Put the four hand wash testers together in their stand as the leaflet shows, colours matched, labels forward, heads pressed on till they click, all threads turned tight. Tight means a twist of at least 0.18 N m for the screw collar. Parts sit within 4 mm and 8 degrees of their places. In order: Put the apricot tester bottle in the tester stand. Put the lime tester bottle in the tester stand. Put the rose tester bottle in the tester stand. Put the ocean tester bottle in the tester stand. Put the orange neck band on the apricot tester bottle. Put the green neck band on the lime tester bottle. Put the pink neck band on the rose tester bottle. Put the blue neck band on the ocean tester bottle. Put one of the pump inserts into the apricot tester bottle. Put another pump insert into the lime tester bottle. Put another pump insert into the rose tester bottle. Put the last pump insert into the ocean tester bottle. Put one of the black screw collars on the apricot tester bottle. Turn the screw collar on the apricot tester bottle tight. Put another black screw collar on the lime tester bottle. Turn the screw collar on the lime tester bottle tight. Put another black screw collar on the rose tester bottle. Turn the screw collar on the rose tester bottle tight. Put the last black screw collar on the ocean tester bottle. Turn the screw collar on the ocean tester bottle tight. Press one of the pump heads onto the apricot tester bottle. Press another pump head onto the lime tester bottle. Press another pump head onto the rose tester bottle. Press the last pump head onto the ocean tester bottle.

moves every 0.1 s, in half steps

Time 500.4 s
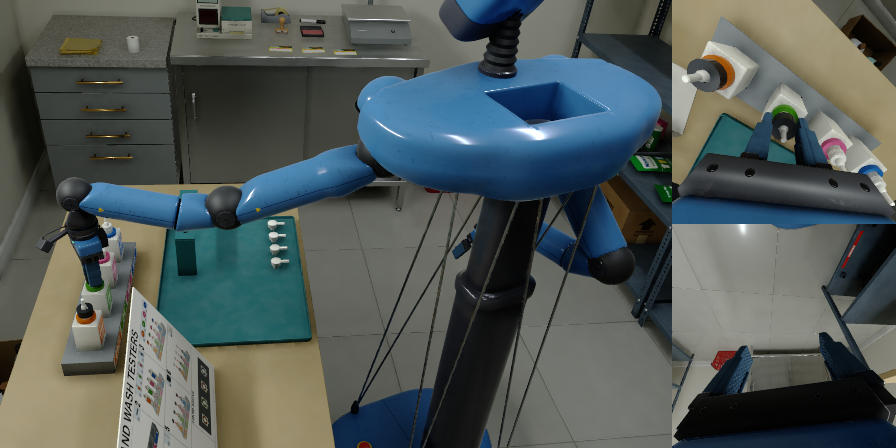C536 R617787627478585547410500457094e669718532 L373755538501600500445501584033e452703544

L500500502502560502500
L500498502502520500500
hold
hold
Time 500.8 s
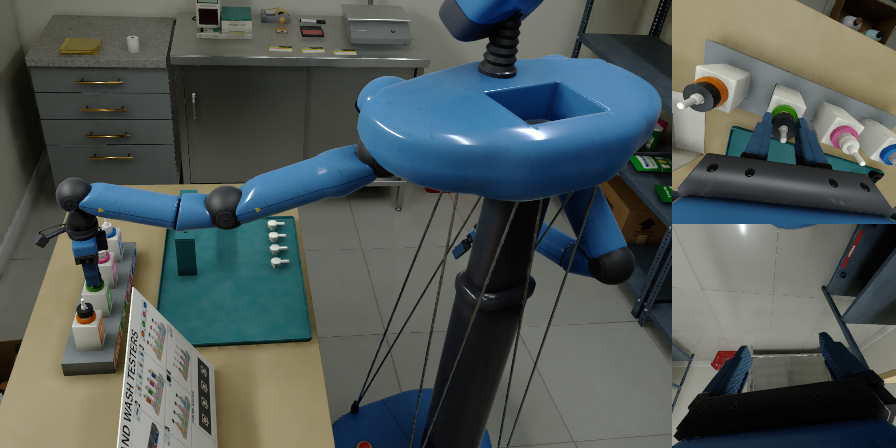C536 R617787627478585547410500457094e669718532 L373755538502600500469500595033e452703544

L500500502500500502512
hold
L500498502502500500500
L500500500
